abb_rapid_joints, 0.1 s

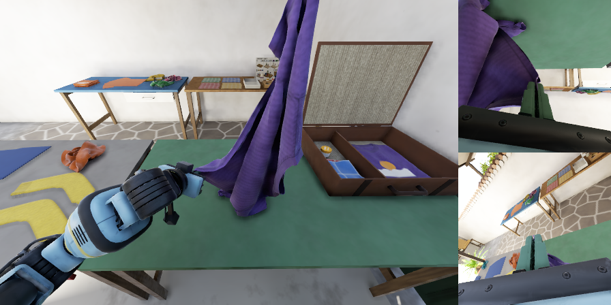R joints 135 41 -59 102 73 -75 -109, 531 -140 1457, 86 41 -30, 24 -85 -47, 3. L joints 64 29 -48 132 17 -95 40, 504 106 1025, 78 -17 -60, 31 94 13, 3. Torso joints 455. Base. Head 0 39. Camera 170 0 1381, 78 0 -63, 0 -100 0
T_ROB_R: MoveAbsJ [135.4,40.7,-59.4,102.1,72.6,-75.2,-109.2], vmax, fine, tool0;
T_ROB_R: g_MoveTo 3.1;
T_ROB_L: MoveAbsJ [63.8,28.8,-48.2,132.0,16.9,-95.0,39.9], vmax, fine, tool0;
T_ROB_L: g_MoveTo 2.9;
Set_torso [454.5];
Set_base [0.0,0.0,0.0];
Set_head [0.0,38.9];

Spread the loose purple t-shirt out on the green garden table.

T_ROB_R: MoveAbsJ [134.2,42.9,-58.4,102.9,76.1,-76.8,-107.9], vmax, fine, tool0;
T_ROB_R: g_MoveTo 2.6;
T_ROB_L: MoveAbsJ [66.7,33.4,-43.2,133.1,29.8,-97.1,33.3], vmax, fine, tool0;
T_ROB_L: g_MoveTo 3.9;
Set_base [0.0,-0.1,0.0];
